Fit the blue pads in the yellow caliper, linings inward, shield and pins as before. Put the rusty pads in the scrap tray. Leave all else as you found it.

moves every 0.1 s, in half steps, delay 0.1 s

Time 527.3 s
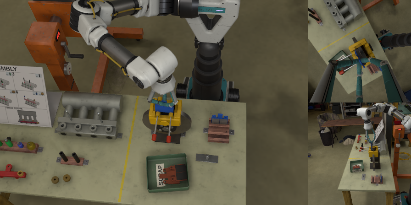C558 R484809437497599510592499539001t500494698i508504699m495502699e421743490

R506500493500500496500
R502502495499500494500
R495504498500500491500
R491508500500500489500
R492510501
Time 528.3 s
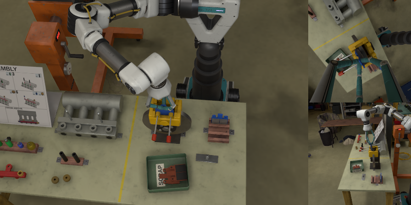C558 R483814436504599510592492539001t500494698i508504699m495502699e417748491

R504534509492500501500
R503534507492500501500
R502530505
R504524505
hold
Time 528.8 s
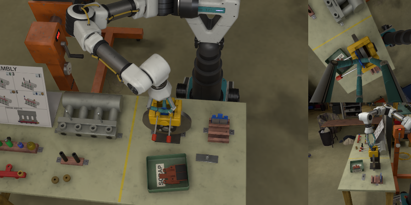C558 R483822437504600506592494539001t500494698i508504699m495502699e415750493

hold
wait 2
R503498501t500506498i491495496m508496496
Rt500499500i500500501m500500501
Ri501500500m499500500
Rt500498500i501500500m499501500
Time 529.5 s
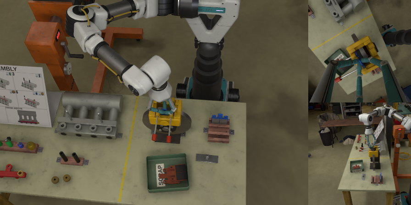C558 R483824437504600505592494539004t500493698i510505700m494502699e414751492

Rt500498500i501501499m499501499
Rt500498500i502501500m498502500
Rt500493500i505503499m493505500
Rt500494501i503502500
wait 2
R501490502t500499500m499501500
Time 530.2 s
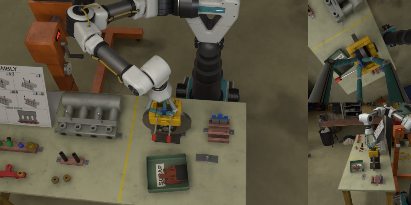C558 R483824437504600505592494539019t500485699i514508700m487507699e414751492

R501476502
R511462504498498501500e506482504
R528456509498494501500e513476499
R556460517498486501500e523474488
R585472528498476501500e538474472
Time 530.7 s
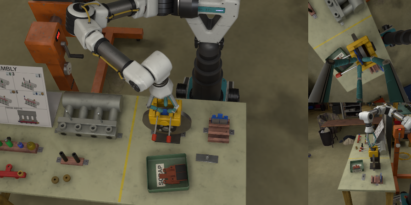C558 R485818438504600505591495541020t500484699i514508700m486508699e415749493

R610484534498466501500
R626496537498460501500
R632506539497456499500
R634518540497454499500
R630532540497450499500
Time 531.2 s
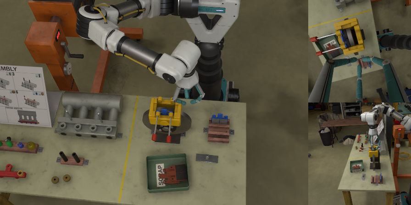C558 R509816445502600504577496563020t500484699i514508700m486508699e427743483

R625550538497448499500
R612570535497446499500
R600586532497446499500e575530442
R582602527497446499500
R564616521496448500500
